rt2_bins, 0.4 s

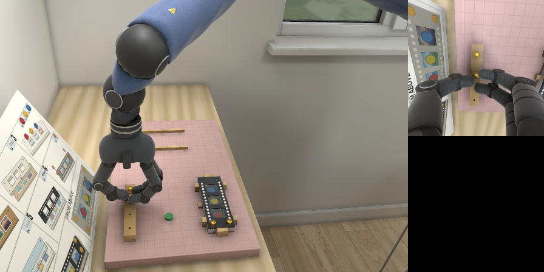R 875 40 924, 1 0 -100, -97 -24 -1, 1, tips 0 -14 158, 15 13 161, -15 7 158. Camera 691 642 1502, 4 -84 -55, -99 -9 6

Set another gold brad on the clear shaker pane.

0 122 123 140 128 128 128 255 128 128 128 128 128 128 128 128 128
